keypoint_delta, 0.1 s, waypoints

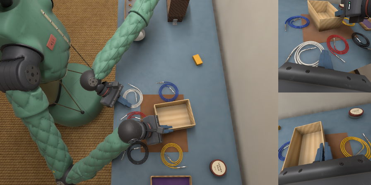R 137 872 154, 80 59 14, 17 0 -99, 4. L -44 902 272, 73 60 -32, -41 1 -91, 0. Camera 924, 1 94 35, 100 -1 0

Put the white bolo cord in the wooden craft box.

R500500501502500494500499503 L500506501498501495502501503
